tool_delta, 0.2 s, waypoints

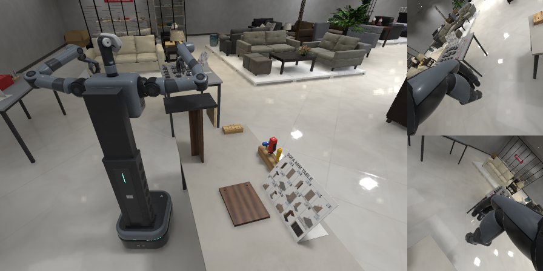R -183 489 1642, 0 100 2, -56 -1 83, 45, tips 17 16 124, 26 78 125, 6 78 125, -15 78 121. L -864 498 1655, 1 100 -1, -59 0 -81, 11, tips 17 -33 124, 25 -60 125, 6 -60 125, -14 -60 121. Base. Camera 1799, -1 56 83, 100 1 0

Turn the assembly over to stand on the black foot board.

R500499500500500500501t500500500i500500500m500500500r500500500 L501500500500500500501t500500500i500500500m500500500r499499500 B510499429
